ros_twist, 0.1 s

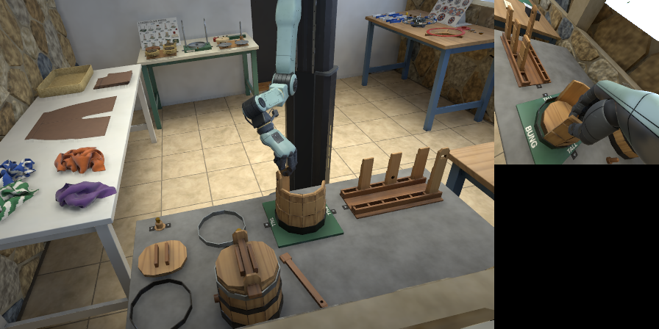R 500 213 190, 0 1 -100, 20 98 1, 5, tips 19 44 148, 30 68 149, 7 67 149, -13 52 67. Base. Camera 1407 756 935, -65 -52 -56, -58 81 -8

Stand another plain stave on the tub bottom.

twist: {linear: {x: 0.000, y: 0.003, z: -0.049}, angular: {x: 0.00, y: 0.00, z: 0.00}}
gripper: {position: 0.000}
thumb: {thumb_x: 0.000, thumb_y: 0.000, thumb_z: 0.000}
index: {index_x: 0.000, index_y: 0.000, index_z: 0.000}
middle: {middle_x: 0.000, middle_y: 0.000, middle_z: 0.000}
ring: {ring_x: 0.000, ring_y: 0.000, ring_z: 0.000}
cmd_vel: {linear: {x: 0.000, y: 0.000}, angular: {z: 0.00}}
